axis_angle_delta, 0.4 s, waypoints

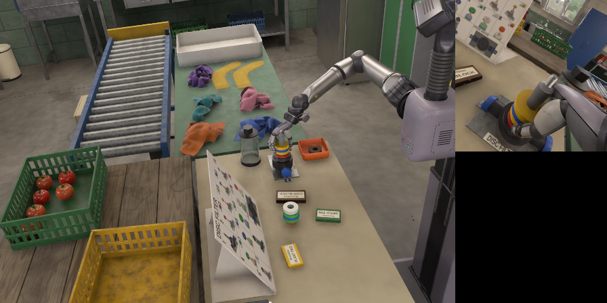R 494 -276 85, 0 37 -93, 100 0 0, 49, tips 13 8 105, 20 69 105, 6 69 105, -8 36 47. Base. Camera 750 1170 1093, -2 -83 -56, -99 10 -10

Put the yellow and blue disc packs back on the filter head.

position: 0.0 0.0 -0.3; gripper: 5.7; thumb: 0.0 -0.5 0.0; index: 0.0 0.5 0.0; middle: 0.0 0.5 0.0; ring: 0.0 0.0 0.0
base: 0.0 0.0 0.0
